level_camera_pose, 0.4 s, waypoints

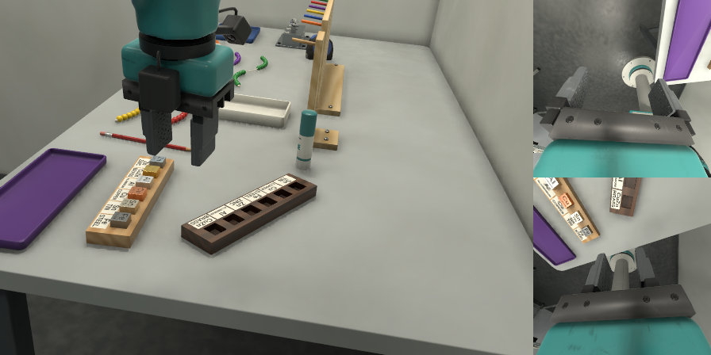R -70 229 516, 2 99 12, 94 2 -33, 40. L -458 182 727, 0 100 0, 88 0 -47, 94. Camera 384, 4 45 89, 100 -8 0
R482557379502599512594502467040 L385546432500600500588500453094

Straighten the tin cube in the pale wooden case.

R469571394503597525599502484040
